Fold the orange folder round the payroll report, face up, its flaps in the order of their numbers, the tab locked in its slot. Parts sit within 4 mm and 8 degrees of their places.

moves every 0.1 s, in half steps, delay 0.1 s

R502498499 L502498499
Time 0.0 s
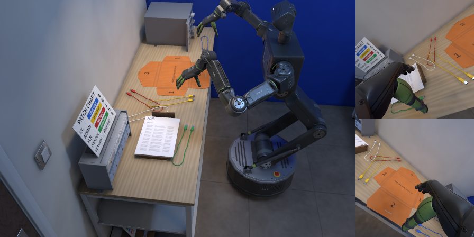C543 R540753721499600500400499506096t515488623i521606624m504606625r487607622l472604602e602740777 L507775617501600500600499493096t515512623i521394624m504394625r487393622l472396602e565764558

L504502503500504500500
L503508510499512498500
L504516518499522498500
L504524527500532496500
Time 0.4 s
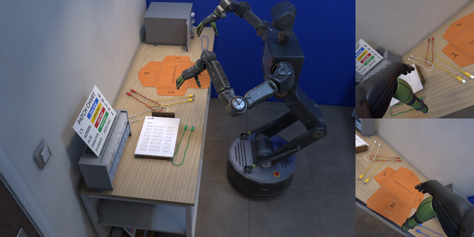C543 R540753721499600500400499506096t515488623i521606624m504606625r487607622l472604602e602740777 L507777619502600499599498487096t515512623i521394624m504394625r487393622l472396602e565764558

L506528530500538496500
L504528531500540496500
L505530533500538496500
L505530533500538496500
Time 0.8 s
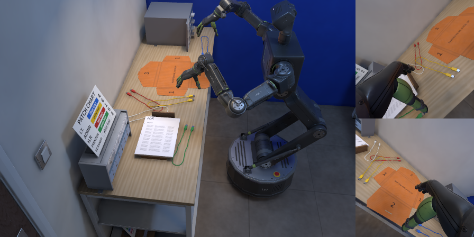C543 R540753721499600500400499506096t515488623i521606624m504606625r487607622l472604602e602740777 L508783626505600498592495461096t515512623i521394624m504394625r487393622l472396602e565768560

L506530530500538496500
L506530530500538496500
L507528532500538496500
L505528533500538496500
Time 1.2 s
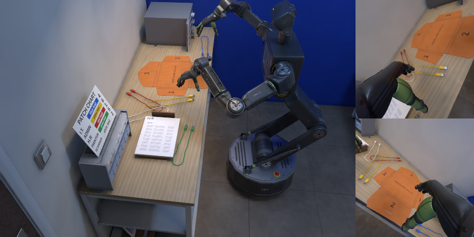C543 R540753721499600500400499506096t515488623i521606624m504606625r487607622l472604602e602740777 L509790633508600496577492436096t515512623i521394624m504394625r487393622l472396602e564771563

L505530533500538496500
L506530530500538496500
L506528530500538496500
L506528530498538496500
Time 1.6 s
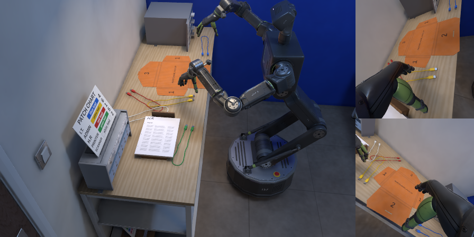C543 R540753721499600500400499506096t515488623i521606624m504606625r487607622l472604602e602740777 L510797640510599494555489417096t515512623i521394624m504394625r487393622l472396602e562774568

L507528532498538496500
L507528532500538496500
L505530533500538496500
L504530531500538496500
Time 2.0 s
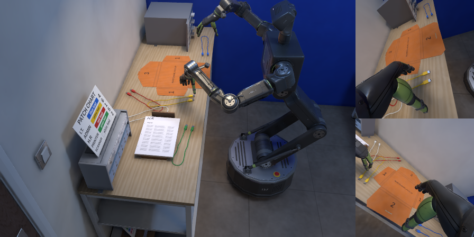C543 R540753721499600500400499506096t515488623i521606624m504606625r487607622l472604602e602740777 L511803647511599490529487405096t515512623i521394624m504394625r487393622l472396602e560775576

L505534529500534496500
L505544524498528496500
L506550517499518498500
L504546509
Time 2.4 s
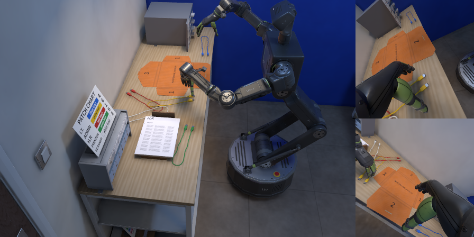C543 R540753721499600500400499506096t515488623i521606624m504606625r487607622l472604602e602740777 L512812653512598486506486401096t515512623i521394624m504394625r487393622l472396602e558777586

L501530502
L502512499
hold
hold
